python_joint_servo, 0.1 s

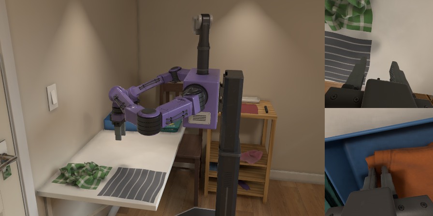R joints 85 54 76 93 -69 -86 -29, 525 -277 812, 0 0 -100, 100 8 0, 14. L joints 80 67 102 122 50 116 -163, 426 243 943, 0 0 -100, 0 -100 0, 51. Torso joints 729. Base. Camera -61 1535 1526, 20 -93 -31, -98 -21 0
right.servo_j([1.489, 0.938, 1.331, 1.630, -1.200, -1.506, -0.508])
right.gripper.move(0.014)
left.servo_j([1.403, 1.161, 1.774, 2.133, 0.866, 2.022, -2.851])
left.gripper.move(0.051)
torso.move(0.729)
base.move(0.000, 0.000, 0.000)

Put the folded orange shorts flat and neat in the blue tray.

right.servo_j([1.491, 0.912, 1.323, 1.633, -1.205, -1.498, -0.482])
